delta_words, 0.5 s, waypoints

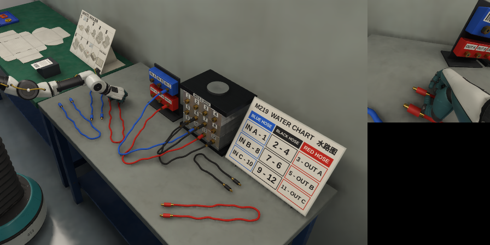R -354 1149 1594, -9 93 36, 97 0 23, 9, tips 17 30 106, 18 65 108, 6 43 74, -10 40 66, -21 39 59. Base. Camera 2010, 1 64 77, 100 -1 0

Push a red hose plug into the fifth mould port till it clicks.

R left 2 down 16 away 2 tipaway 0 open 1t500500500i500500499m499500500r500500500l500500500 B500500500
